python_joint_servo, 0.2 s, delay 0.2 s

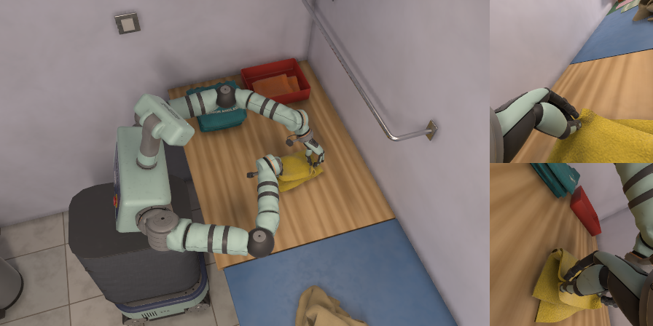R joints 101 49 -73 103 88 -64 30, 573 3 860, 22 -10 -97, 41 91 0, 0, tips 14 34 106, 18 49 105, 2 43 107. L joints 106 37 -79 55 117 -56 26, 718 16 861, -12 -20 -97, -85 52 0, 1, tips 13 -34 103, 18 -48 105, 3 -48 104. Torso joints 119. Base. Camera 249 -884 2265, 12 56 -82, 98 -22 0
right.servo_j([1.763, 0.853, -1.277, 1.806, 1.535, -1.120, 0.532])
right.gripper.move(0.000)
right.move_thumb(0.014, 0.034, 0.106)
right.move_index(0.018, 0.049, 0.105)
right.move_middle(0.002, 0.043, 0.107)
left.servo_j([1.845, 0.640, -1.385, 0.964, 2.048, -0.984, 0.457])
left.gripper.move(0.001)
left.move_thumb(0.013, -0.034, 0.103)
left.move_index(0.018, -0.048, 0.105)
left.move_middle(0.003, -0.048, 0.104)
torso.move(0.119)
base.move(0.000, 0.000, 0.000)

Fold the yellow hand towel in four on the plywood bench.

right.servo_j([1.730, 0.872, -1.265, 1.783, 1.565, -1.083, 0.411])
right.move_thumb(0.014, 0.052, 0.099)
right.move_index(0.017, 0.042, 0.103)
right.move_middle(0.004, 0.035, 0.103)
left.servo_j([1.840, 0.616, -1.386, 0.919, 2.045, -0.979, 0.461])
left.gripper.move(0.000)
left.move_thumb(0.014, -0.042, 0.100)
left.move_index(0.017, -0.040, 0.102)
left.move_middle(0.004, -0.046, 0.103)
